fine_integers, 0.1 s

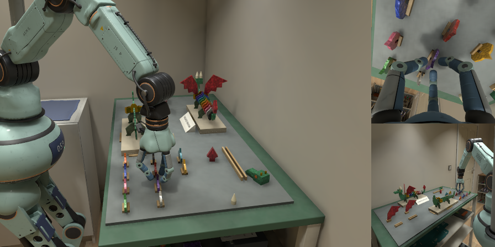R 456 -326 56, 0 0 -100, 100 7 0, 26, tips 0 -21 147, 18 10 146, -18 11 146. Base. Camera 449 -1036 514, 11 91 -39, 99 -11 1
45607,-32632,5613,-21399,-22964,-35,2577,0,-2136,14690,1785,1024,14630,-1774,1071,14630,0,0,0

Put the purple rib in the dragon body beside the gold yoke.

45609,-32633,4413,-21409,-22978,-39,2562,0,-2134,14694,1767,1014,14589,-1730,1007,14596,2,0,0
